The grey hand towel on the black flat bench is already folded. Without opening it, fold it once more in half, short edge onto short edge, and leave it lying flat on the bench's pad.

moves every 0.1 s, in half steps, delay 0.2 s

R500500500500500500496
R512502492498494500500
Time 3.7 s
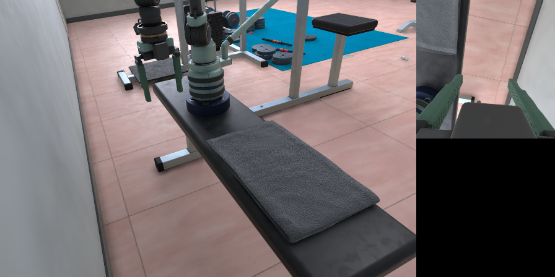C534 R466583423500600500414500449080

R533504478498486502496
R554508463496478501500
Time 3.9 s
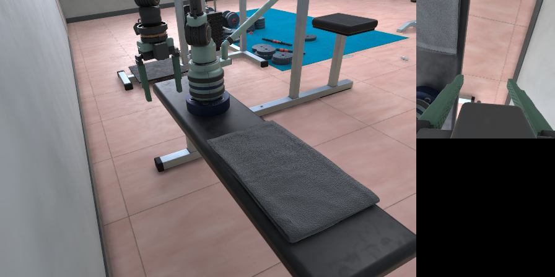C534 R466583423500600500414500449076

R572510452494472501496
R581512444494468501500
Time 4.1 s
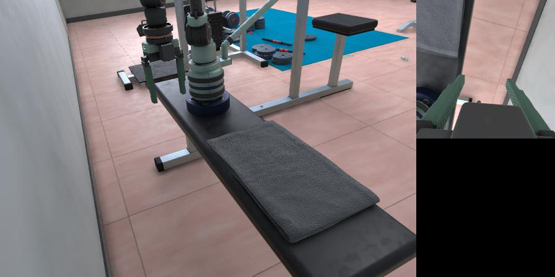C534 R471583420500600499418499443073

R586514441492464501496
R588516439492464501500
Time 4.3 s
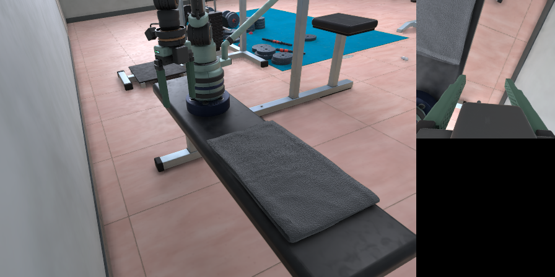C534 R479585414500600496425497434069

R590518439492464501496
R593520438490464500500
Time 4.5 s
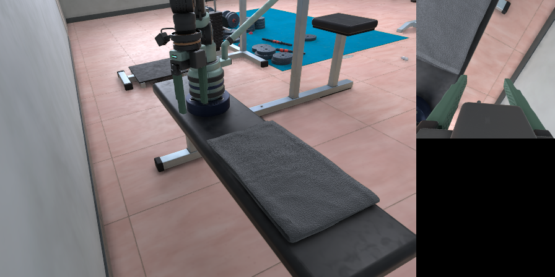C534 R488586408500600494435495424065

R590520439490464500496
R590520441492464501500
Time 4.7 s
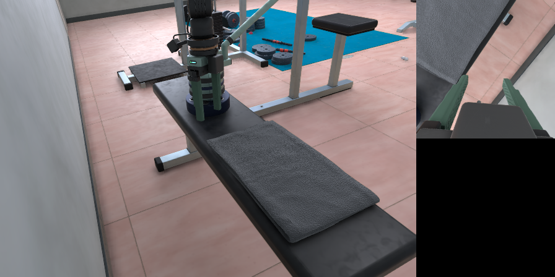C534 R498588401501600491446493416061

R590522439492464501496
R588526441490464500500
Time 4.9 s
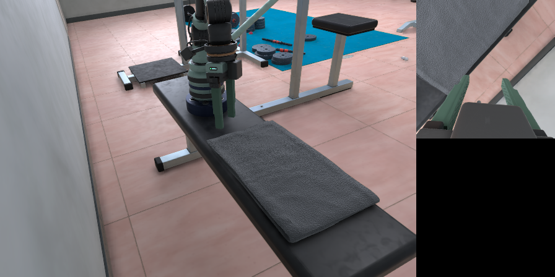C534 R508590395502599488458490410057

R590528441490464500497
R590528441490464500500
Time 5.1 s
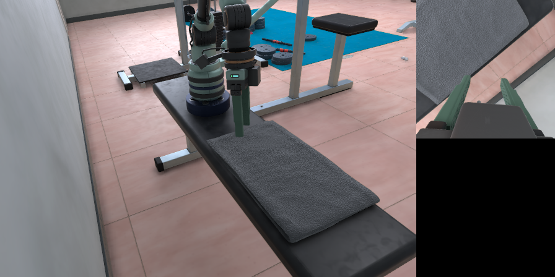C534 R518593388503599486470487405053

R588530441489464502500
R586532441489464502500
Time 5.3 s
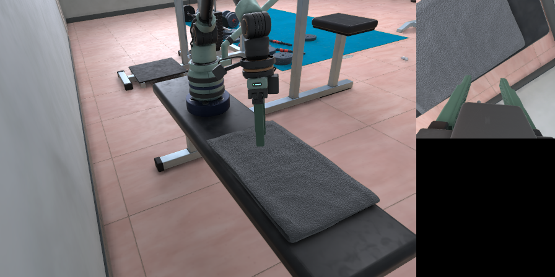C534 R528596382505598483483484403050

R586536441489464502500
R586540443489464502500
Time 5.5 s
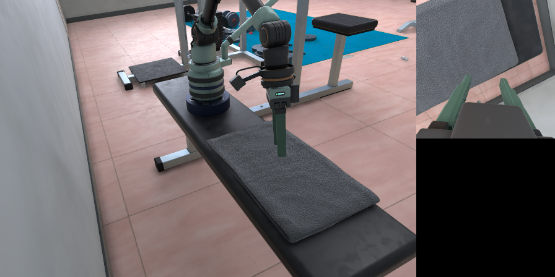C534 R537599376507598481497481402050

R583544444489464502500
R576548449489466502500
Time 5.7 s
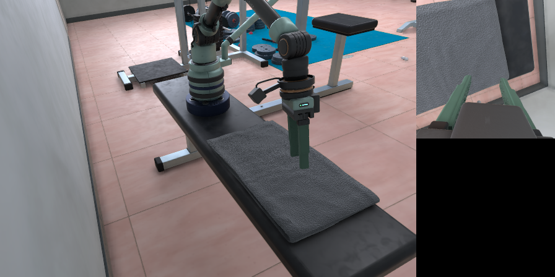C534 R546604370509597479510478403050

R567550455489470502500
R549548464489474502500
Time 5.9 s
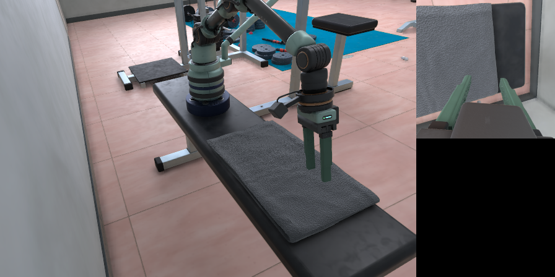C534 R555608364511597477524475406050

R533546478491478502500
R517534487494486501500
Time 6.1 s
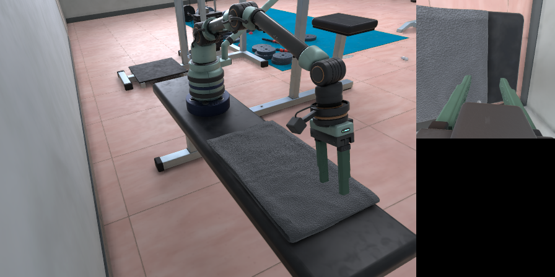C534 R562614360512596475534472410050

R507516493
hold
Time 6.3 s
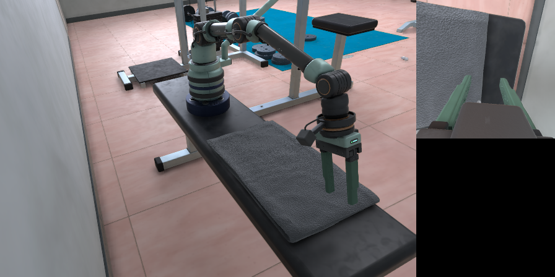C534 R565619358513595473541470414050

hold
hold
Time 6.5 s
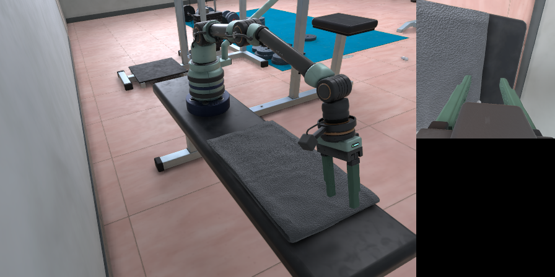C534 R565620357514595472542469414050

R498520500
R498540502
R498548502502500500500
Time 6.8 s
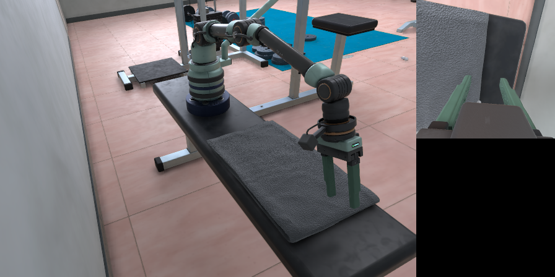C534 R565620357514595472541469414050

R500542500
R500532500
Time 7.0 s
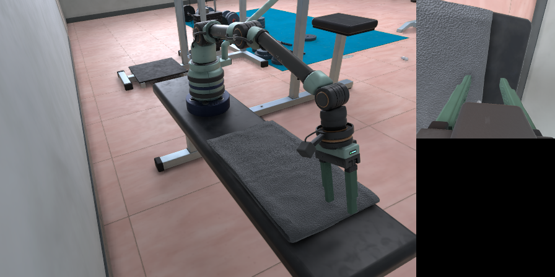C534 R565625358514595472541469414050

R500520500
R500512500
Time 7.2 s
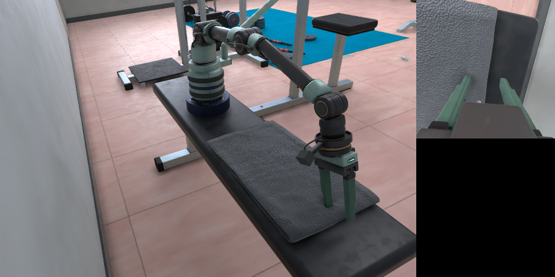C534 R565630357514595473541470414050

R500510502500500500497
hold
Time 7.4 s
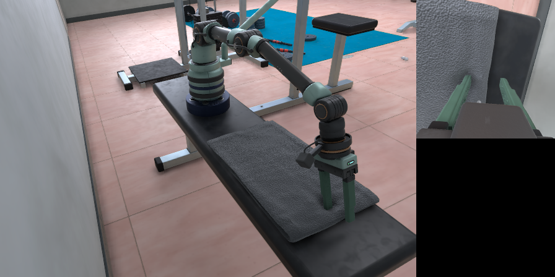C534 R565630357514595473541470414050

hold
hold
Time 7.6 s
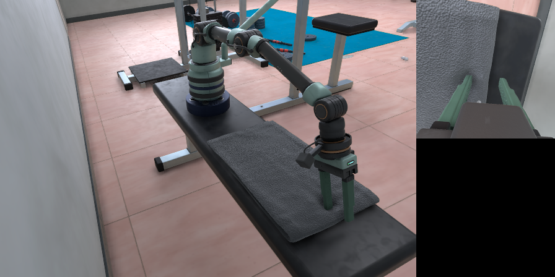C534 R565631358514595473541470414047

hold
R493510515506500503500
R486512530513500506500
R483514536519500510503
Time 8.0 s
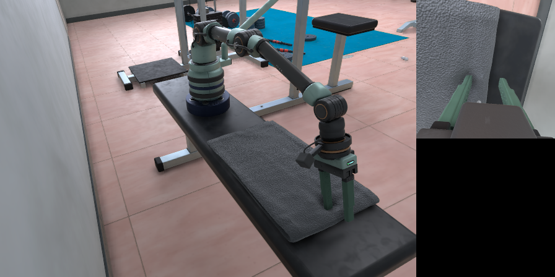C534 R565630358514595473542470414047

R481512537519500510503
R481512539519500510500
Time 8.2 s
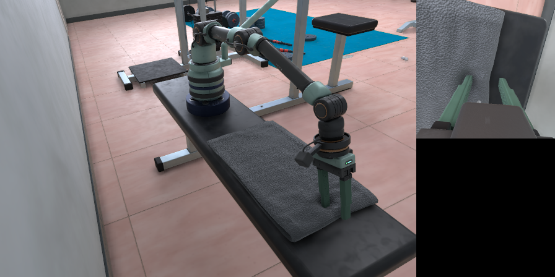C534 R564631360511597477542474413046

R481512537517500509490
R487510526511500506500
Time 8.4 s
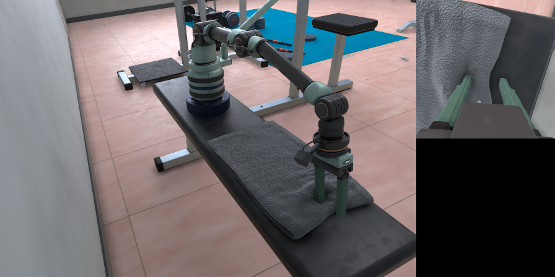C534 R562631364508598484543482412049

R494508513506500503488
R497508508
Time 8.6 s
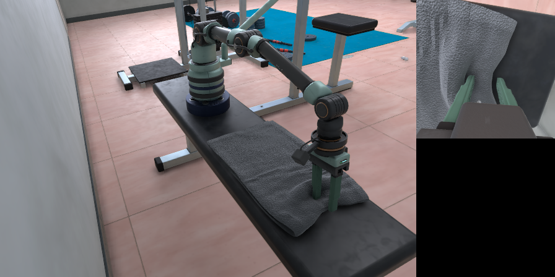C534 R560632368505599490543488411038

R499506506500500500490
R497506506500500500490
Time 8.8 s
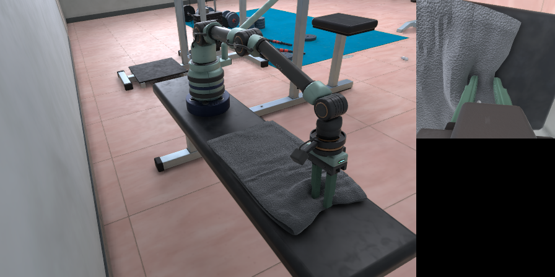C534 R559632369504600492543491410026

R499506504500500500492
R499506504502500500492
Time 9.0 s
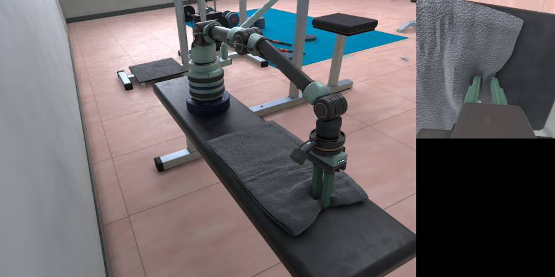C534 R559632369504600492543491410017

R497508506502500500495
R497508506
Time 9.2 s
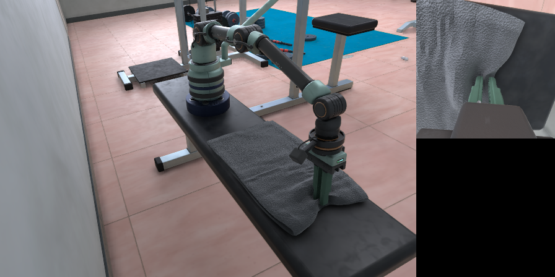C534 R559632369504600491543490410009

R497506506
hold
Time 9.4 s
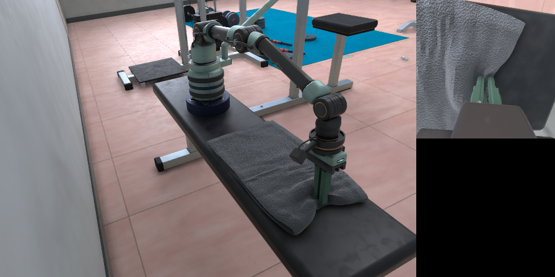C534 R559632370504600492543491410005

hold
R496488511
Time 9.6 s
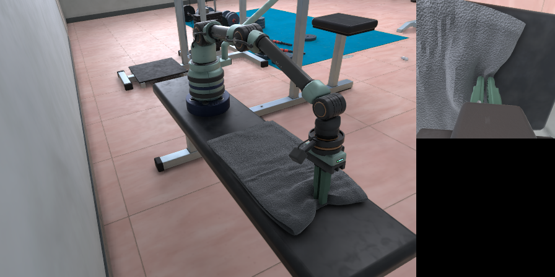C534 R559632370504600492543491410005

R492466519
R487444528
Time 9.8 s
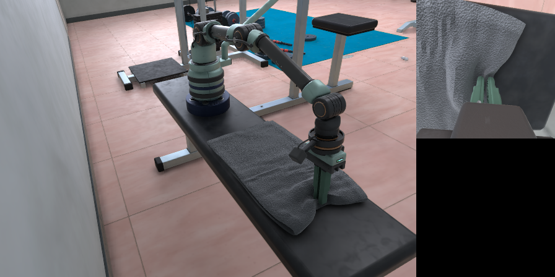C534 R559632370504600491543490410005

R480432541502500500500
R471428558
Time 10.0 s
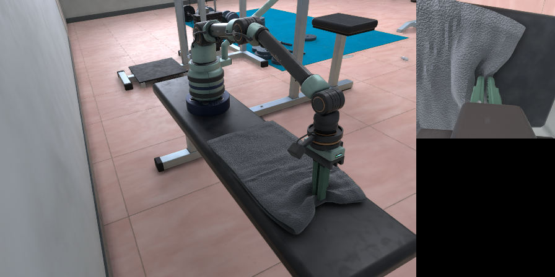C534 R558629372504600492543491410005

R467430571504500503500
R463438581506500503500
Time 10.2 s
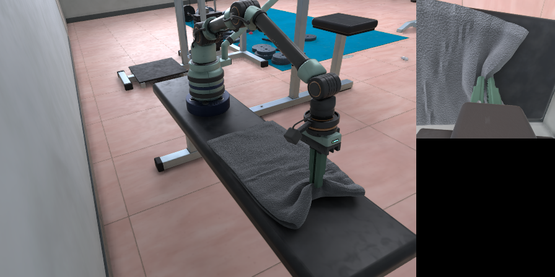C534 R556622376504600492543491410005

R460444586
R457452590506500503500
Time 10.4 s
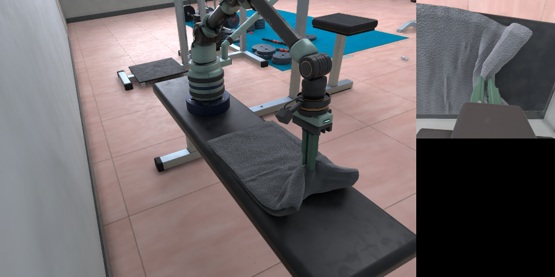C534 R552614384504600492543491410005

R457462590
R461476580506500503500
